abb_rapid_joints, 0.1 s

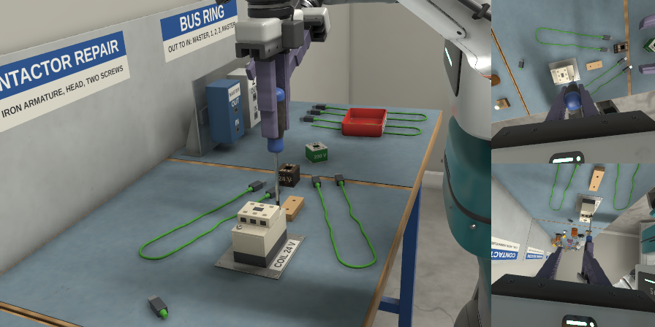R joints 103 77 -97 114 -33 50 120, 431 -145 260, 17 89 -43, -98 19 0, 55. L joints 129 10 -109 95 -53 78 60, 391 -3 211, 1 0 -100, -25 -97 -1, 29. Torso joints 387. Base. Camera 218 734 478, 27 -88 -40, -96 -26 -7
T_ROB_R: MoveAbsJ [102.7,77.2,-97.0,114.4,-33.1,49.9,119.5], vmax, fine, tool0;
T_ROB_R: g_MoveTo 54.8;
T_ROB_L: MoveAbsJ [128.7,10.2,-109.0,95.3,-52.7,78.2,60.3], vmax, fine, tool0;
T_ROB_L: g_MoveTo 28.9;
Set_torso [387.1];
Set_base [0.0,0.0,0.0];

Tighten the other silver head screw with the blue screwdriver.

T_ROB_L: MoveAbsJ [124.0,11.8,-104.1,95.1,-57.1,82.2,33.5], vmax, fine, tool0;
T_ROB_L: g_MoveTo 0.0;
